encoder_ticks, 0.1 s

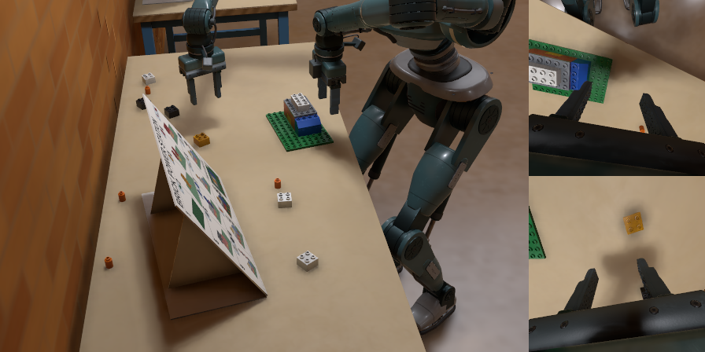R joints 95 45 -107 89 -86 77 -41, 510 -253 107, 0 0 -100, 99 -11 0, 58. L joints 111 14 -114 119 -80 64 80, 314 11 135, 0 -1 -100, 32 95 -1, 71. Torso joints 333. Base. Camera 1271 1176 977, -45 -69 -58, -82 57 -4
3132,2560,826,3055,1071,2922,1578,58,3311,2205,753,3406,1138,2774,2961,71,333,0,0,2048

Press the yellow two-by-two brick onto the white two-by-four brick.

3092,2475,836,2954,1073,2899,1526,58,3330,2319,725,3465,1127,2788,2902,71,333,0,0,2048
